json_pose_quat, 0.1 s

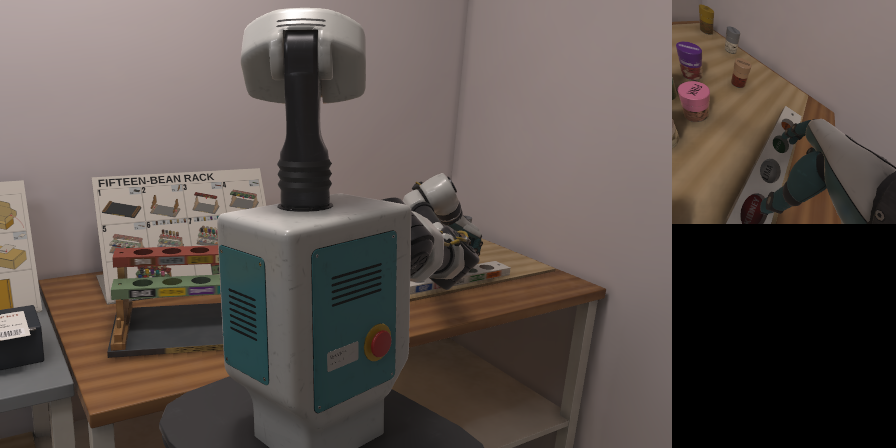R 357 -814 74, 11 -2 -99, -22 -97 0, 92, tips 15 -7 124, 24 100 126, 6 100 125, -10 40 66, -21 39 60. Base. Camera -565 498 612, 69 -66 -28, -68 -73 4
{"arm": {"position": [0.357, -0.814, 0.074], "rotation": [0.004, 0.992, -0.113, 0.054], "gripper": 0.092, "thumb": [0.015, -0.007, 0.124], "index": [0.024, 0.100, 0.126], "middle": [0.006, 0.100, 0.125], "ring": [-0.010, 0.040, 0.066], "little": [-0.021, 0.039, 0.060]}, "base": [0.000, 0.000, 0.000]}

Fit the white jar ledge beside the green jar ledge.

{"arm": {"position": [0.357, -0.814, 0.065], "thumb": [0.015, -0.006, 0.124]}}
